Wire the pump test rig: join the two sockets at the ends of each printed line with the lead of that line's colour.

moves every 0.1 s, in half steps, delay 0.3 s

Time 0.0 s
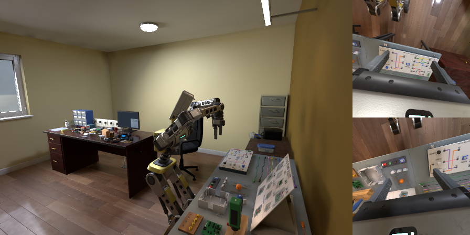C511 R575597565500600500548500588110e515555526 L588594651500600500548500588110e548557708

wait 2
R502500504504500498500
R502500510508502499500
R503500518514504496500
R504498524519506494500e491500489
R505496533525508494500e486498487
R506492539532510493500e486500482
R506486545538514492500e486504478
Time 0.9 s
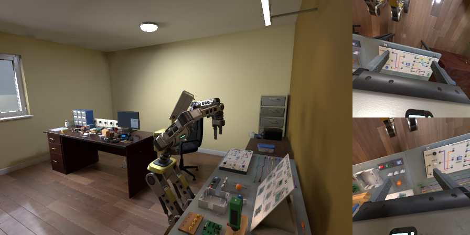C511 R576597568503599510550490586110e515555524 L588594651500600500548500588110e548557708

R508478549543516493500e483506475
R507470551547520493500e482508473
R509458553552522495500e479508470
R509446551558526497500e479510470
R511434545562530498500e473510468
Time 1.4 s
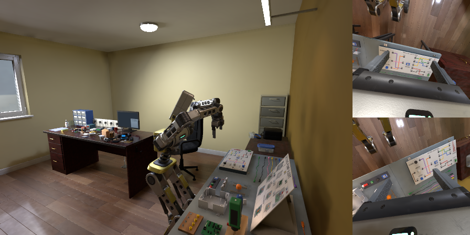C511 R577592581513589543559458568110e510556518 L588594651500600500548500588110e548557708

R514424538565532500500e473512466
R516412523570536505500e470514465
R521406508574538510500e468516466
R524402490576540511500e465518465
R526402469578542515500e465520465
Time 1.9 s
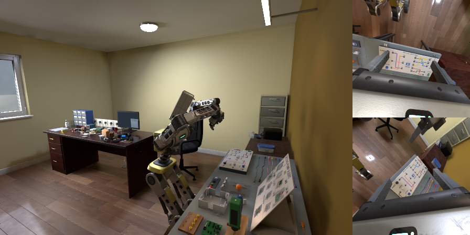C511 R581573592532551580572432515110e503559510 L588594651500600500548500588110e548557708

R527406447580544520500e464522466
R530416427580546525500
R528432408581546526500
R526450393579546527500
R523472380578546530500
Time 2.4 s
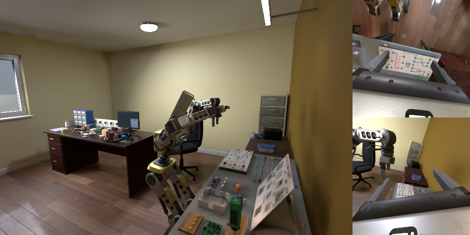C511 R588547581562498578572463442110e494564501 L588594651500600500548500588110e548557708

R515492372577546532500e459524476
R506514367575548533500
R494534363573548534500
R480548365573546534500
R464558370569546534500
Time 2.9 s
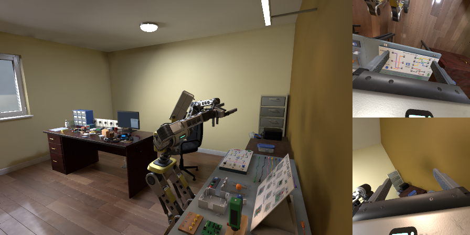C511 R592542548592479532538537415110e482571493 L588594651500600500548500588110e548557708

R449566380566546533500e448528485
R435572393563544530500
R426576408558542530500
R421576423554538529500
R420578440549534527500
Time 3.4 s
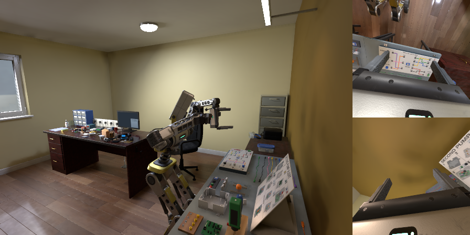C511 R581558515599504484488587452110e468578489 L588594651500600500548500588110e548557708

R420576456543532525500
R423570468537528526500
R428562479532524523500
R435556486528520521500
R444548491523518518500
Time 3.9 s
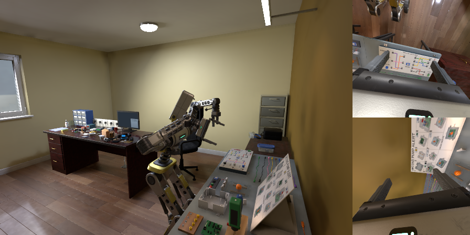C511 R559579500584540464458591502110e455586488 L588594651500600500548500588110e548557708

R453538496518514516500
R462528499514510512500
R474520500510508509500
R487512499
R496504500
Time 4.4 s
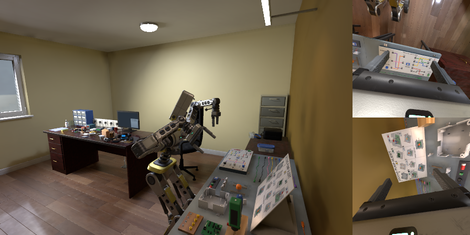C511 R545591497571560463447580527110e448591489 L588594651500600500548500588110e548557708

hold
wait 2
L499500498498500501500
L498500494494498501500
L497502488487494501500e494506507
L494502481482492503500e493508509
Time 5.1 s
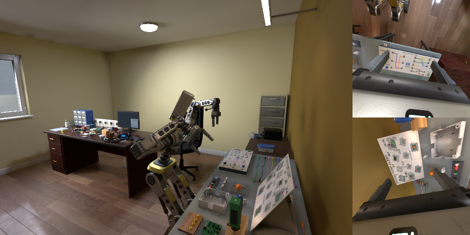C511 R543593497569562462446579529110e448592489 L588594651500600499548501588110e548557709

L493500473474490505500e493514514
L492498466466486508500e491518519
L492492460461484510500e490522522
L489486453455480512500e489526524
L489476448448476516500e488532527
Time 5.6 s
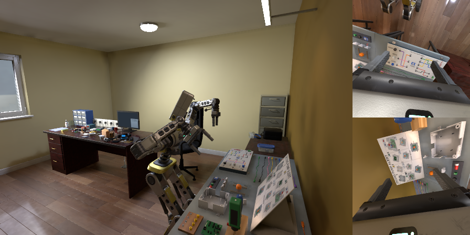C511 R543593497569562462446579529110e448592489 L587594645497598479540520589110e546560712

L492464445441474521500e488536529
L493450442437472527500e492540527
L498436444433472533500e494544527
L503420451430470539500e496548526
L510408461426468547500e501552523
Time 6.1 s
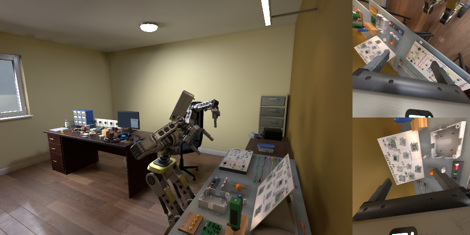C511 R543593497569562462446579529110e448592489 L584586631492574433512567573110e543568719

L519400472425470554500e503554523
L529396486424472563500
L541396500426476571500
L553406512427480579500
L566422522430484586500
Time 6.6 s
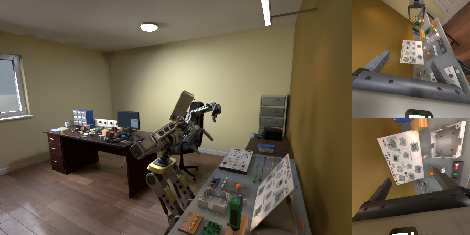C511 R543593497569562462446579529110e448592489 L588561622497511401459591511110e543582725

L576444524434490591500e530552500
L582470519441494597500e537550495
L583500506450500602500e541540489
L579528490458504605500
L567554474467506605500
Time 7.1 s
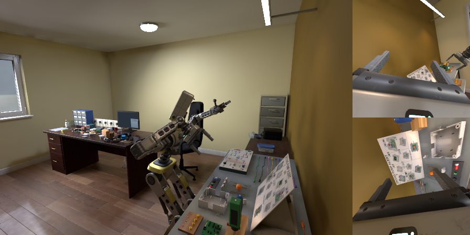C511 R543593497569562462446579529110e448592489 L606543627526458413410521463110e551596726

L552576458477508605500
L531594445487510603500
L510608437497508599500
Re501500502 L490612435505506594500e546496470
Re501500502 L473608442512502589500e541480469
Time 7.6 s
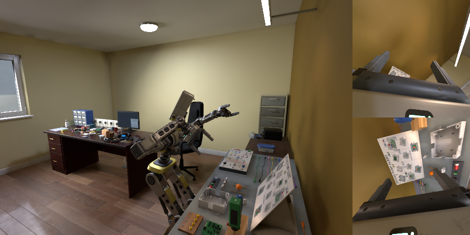C511 R543593497569562462446579529110e448592489 L622559618557479420437427474110e562602720

L460606452518498584500e538472466
R500500500 L452608459526492582500e543468462
L454590478530484565500e538464462
L458576498531480552500e527462467
L461562510531476543500e522456469
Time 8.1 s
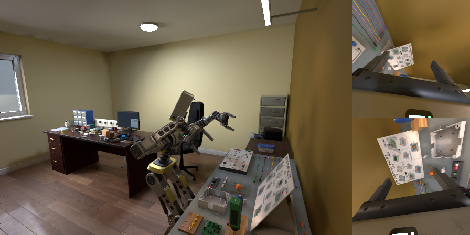C511 R543593497569562462446579529110e448592489 L614587604553534422507407465110e574598712

L467550520530472535500e517456469
L473542529529470527500e512458471
L475532534528468521500e508458473
L479524537528470514500e504458474
L483516538524472511500e502464480
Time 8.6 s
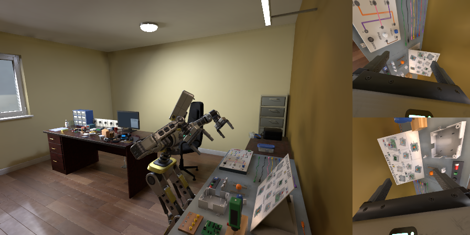C511 R543593497569562462446579529110e448592489 L604604607548571449550430449110e579587704

L487510536521474508500e499468483
L490506533519476505500e499472483
L492502527516480502500e500478485
L495500524511484500500e497482493
L494500518508490499500
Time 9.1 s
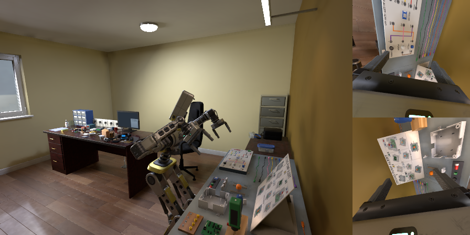C511 R543593497569562462446579529110e448592489 L600608617550584479570447452110e580577698

L496500510506494499500
hold
hold
hold
B500500496
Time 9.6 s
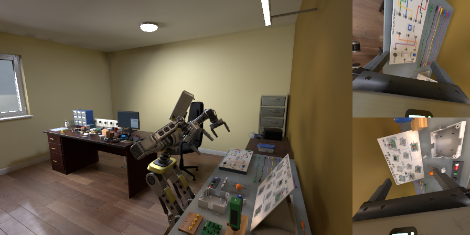C511 R543593497569562462446579529110e448592489 L599608621551585490574450455110e579574697

B499500489
B498500480
B497500472
B497500464
R497500499 L501500497 B496500456
B496500449
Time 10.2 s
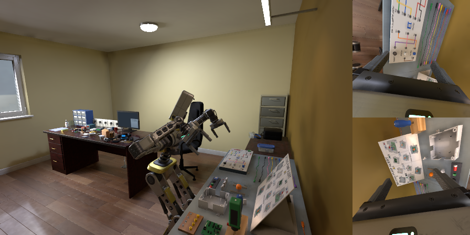C511 R537593495567562460447579532110e440592492 L599608616551585488572450452110e583574692

R498500501500502500500 B495500442
R500500500 B494501436
B494501431
B494500427
L499500498 B494500424
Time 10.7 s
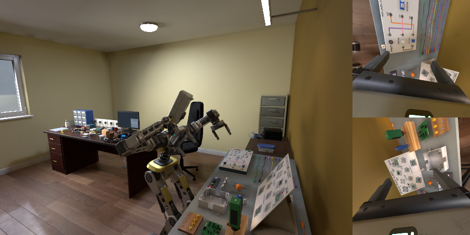C511 R512593489558562447454579541110e415592505 L595608596548585478561450439110e595574672

B493501421
R498500501 B493501419
B493500418
B493500418
B493501419
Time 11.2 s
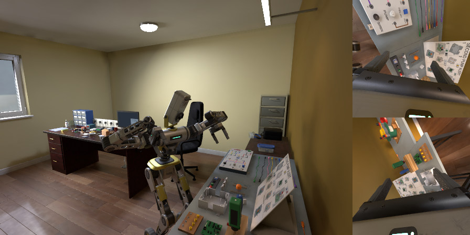C511 R473593489541562433468579553110e384592533 L583608568539585466542450424110e604574640

B493501421
B493500424
B493500428
R500500500 B494500432
B495501437
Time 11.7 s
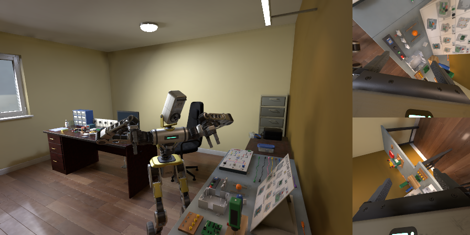C511 R433593502519562424485579560110e361592570 L562608543527585455517450415110e604574606

R502500499 B495501443
B496500450
L501500502 B496500457
B497500465
R502500499 L503500501 B498500473
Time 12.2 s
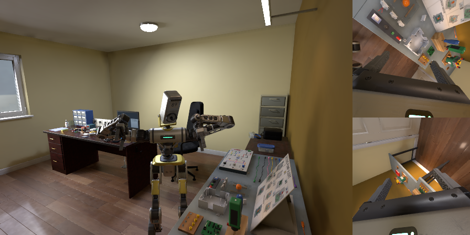C511 R403593521498562421501579562110e352592601 L538608529515585450494450414110e597574581

B499500481
R501500497 B499500490
L503500501 B501500497
R502500499 B508500500
B518500500
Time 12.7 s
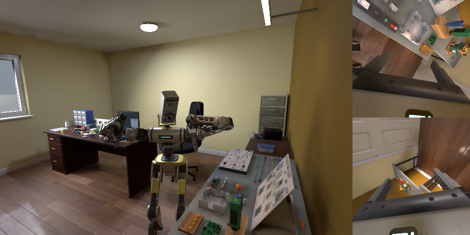C511 R394593530491562422507579561110e350592614 L529608525510585449486450414110e592574572

R500502496502498499500 B529500500
B538500500
B546500500
B553500500
B559500500
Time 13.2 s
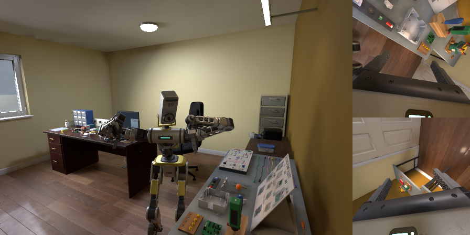C511 R393593518492562422507578562110e349592603 L528608514510585448486450415110e591575561

R499502498 B564500500
L499500498 B566500500
B567500500
B567500500
B566500501
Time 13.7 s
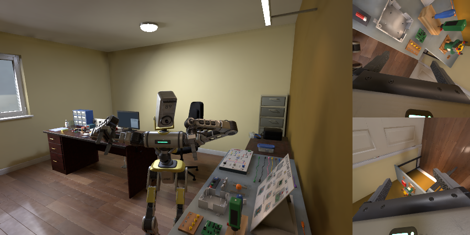C511 R390593490492562422507578562110e346592570 L525608485510585449486450415110e588574528

B562500501
B557500500
B551500500
B544500500
B535500500
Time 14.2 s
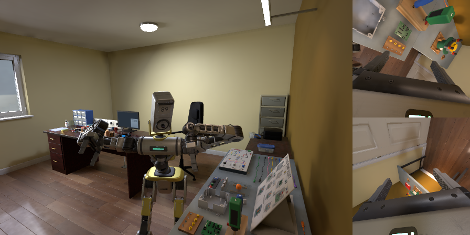C511 R386593454492562422507578562110e342592536 L522608449510585449486450414110e584574494

B526500500
B516500500
B507500500
hold
hold
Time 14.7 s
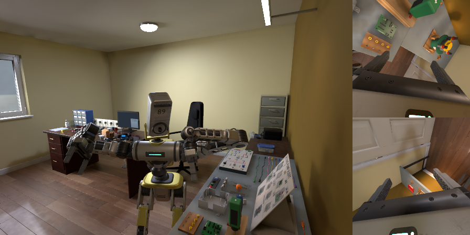C511 R384593434492562422507578562110e340592518 L519608429510585449486450414110e582574476

hold
hold
hold
B500500504
B501500510
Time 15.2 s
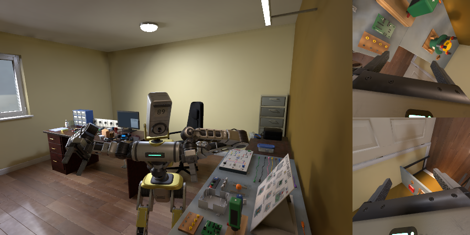C511 R384593433492562422507578562110e340592518 L519608429510585449486450414110e582574476

B503500517
B504500525
R501500497 B504500532
B505500538
L503500501 B506500545
B507500551
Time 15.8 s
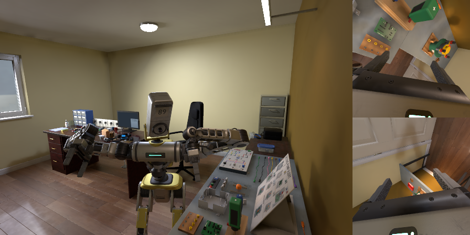C511 R391593426498562422502578562110e341592507 L527608431514585450493450414110e586574483

R502500499 B507501556
B508501561
B509501567
L500500500 B510500571
B510500574
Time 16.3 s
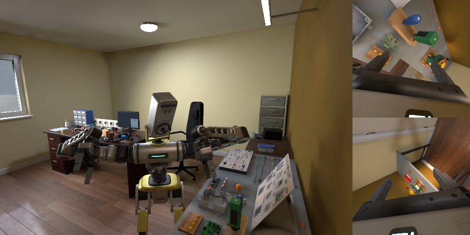C511 R411593410511562423491578562110e348592478 L543608440523585453508450414110e593575504

B510501577
R501500502 B510501580
R503500501 B511501582
B511501583
B511501584
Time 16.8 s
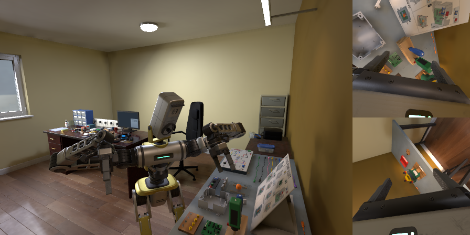C511 R446593393532562429474578557110e368592440 L565608458535585461531450419110e595575534

L501500502 B511501584
B511501583
B511501581
B510501580
B510500577
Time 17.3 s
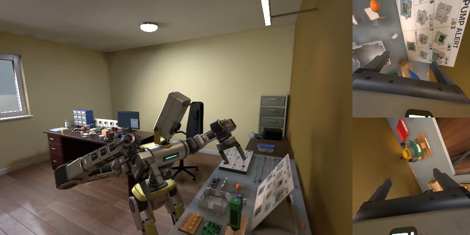C511 R491593387553562443458578546110e402591407 L583608486545585474555450433110e588575567

B510500574
B510501570
B509501567
B508500562
R497500499 L499500498 B507500556
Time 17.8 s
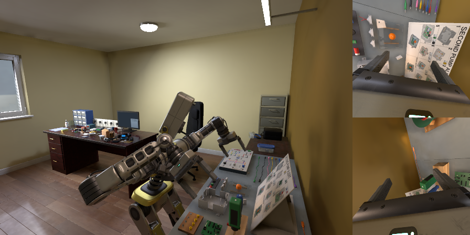C511 R532593393567562460446578532110e440591387 L591608515551585488572450452110e573575594

B506500550
B506501545
B505501538
B504500531
B503500525
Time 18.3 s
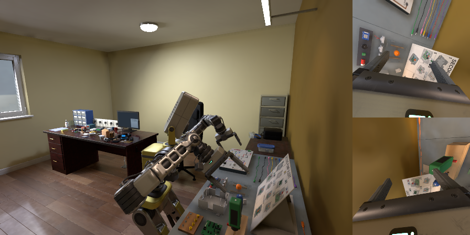C511 R562593407575562477440578518110e470592380 L591608539552585500581450470110e557575610

R497500499 B503500518
R497500499 L501500497 B502500510
L501500497
hold
hold
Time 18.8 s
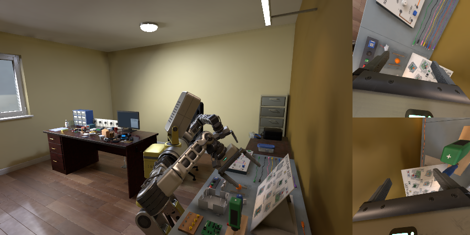C511 R572593414576562484439578513110e483592379 L590608548552585504584450477110e550575615

hold
hold
R503504471491502499460
R505510439480506500460
R506516413469510498460
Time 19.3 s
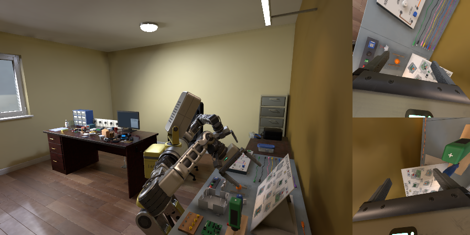C511 R571593413577562484439578513110e482592379 L590608547552585505584450477110e550574615

R507516395460512498466
R508518381452514501500
R510520374449516502500
R512520375450516506500
R511524378455514512500
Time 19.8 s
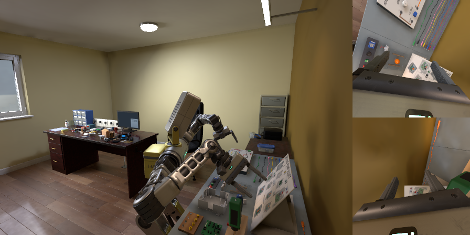C511 R573597386573551455440579491070e477599378 L590608547552585505584450477110e550574615

R516540384466514521500
R521558396478512529500
R529578416490510537500
R536594437499508544500e563472499
R540608461510508548500
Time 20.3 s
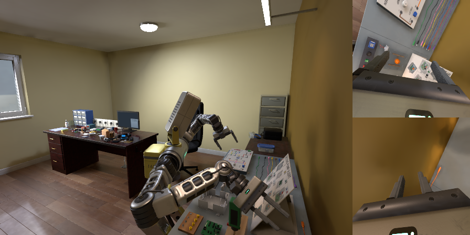C511 R577607357560544433427563476036e477602378 L590608547552585505584450477110e550574615

R539612479517508551500
R539620490525506553500
R537614495526506552500
R532602499525504544500
R524590501520502533500
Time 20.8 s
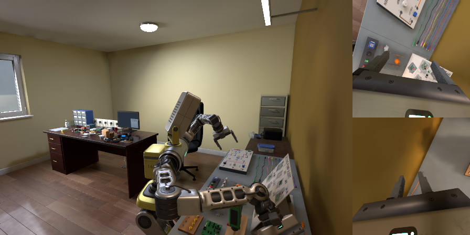C511 R587636347529572436404526486036e499595380 L590608547552585505584450477110e550574615

R514570498513502521500e558514525
R506550499507502510500
R503526501
R500510500501500502500
hold
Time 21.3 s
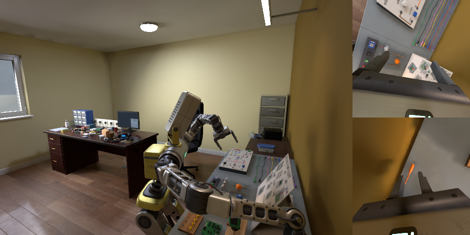C511 R593658346505585448400500490036e520598386 L590608547552585505584450477110e550575615

hold
R499510492493500499500
R498522479484500498500
R497532473480500498500
R499534472477500497500
